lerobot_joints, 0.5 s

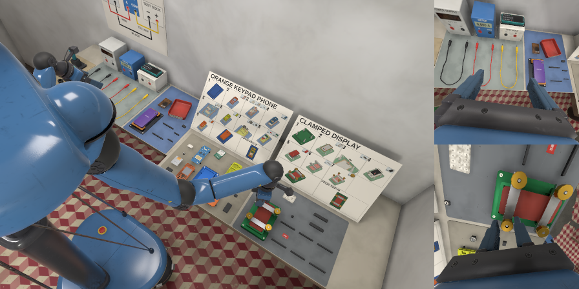R joints 41 24 76 0 -100 -154, 460 -545 859, 0 0 -100, -92 -40 0, 32. L joints 29 -5 138 22 -98 154, 452 329 1029, 64 -7 -77, -11 -99 0, 94. Torso joints 713. Base. Camera -91 -599 1879, 54 27 -80, 54 -84 8
{"right_j1.pos": 40.9, "right_j2.pos": 24.4, "right_j3.pos": 75.9, "right_j4.pos": 0.0, "right_j5.pos": -100.3, "right_j6.pos": -154.3, "right_grip.pos": 34, "left_j1.pos": 29.4, "left_j2.pos": -5.2, "left_j3.pos": 137.7, "left_j4.pos": 22.4, "left_j5.pos": -97.6, "left_j6.pos": 154.4, "left_grip.pos": 100, "t1.pos": 712.9, "forward.pos": 0.0, "left.pos": 0.0, "turn_left.pos": 0.0}

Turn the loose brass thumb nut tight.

{"right_j1.pos": 40.9, "right_j2.pos": 24.5, "right_j3.pos": 75.7, "right_j4.pos": 0.0, "right_j5.pos": -100.2, "right_j6.pos": -166.6, "right_grip.pos": 13, "left_j1.pos": 29.4, "left_j2.pos": -5.2, "left_j3.pos": 137.7, "left_j4.pos": 22.3, "left_j5.pos": -97.6, "left_j6.pos": 154.4, "left_grip.pos": 100, "t1.pos": 712.9, "forward.pos": 0.0, "left.pos": 0.1, "turn_left.pos": 0.0}
